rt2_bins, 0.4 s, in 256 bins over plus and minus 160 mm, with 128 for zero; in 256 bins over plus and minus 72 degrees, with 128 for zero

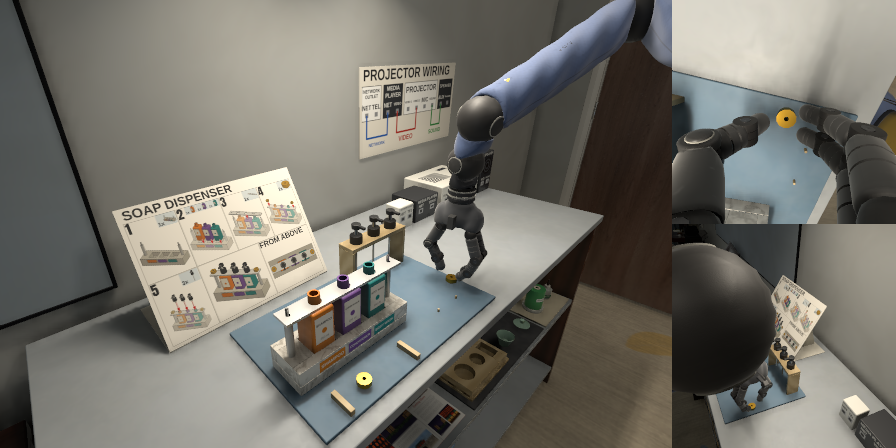R 643 -84 871, 1 0 -100, -95 -32 -1, 33, tips 0 -29 176, 15 27 178, -15 27 178. Base. Camera 165 552 1341, 77 -48 -42, -54 -84 -3

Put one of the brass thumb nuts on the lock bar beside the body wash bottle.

0 128 129 126 128 128 128 199 128 128 128 128 128 128 128 128 128 128 128 128
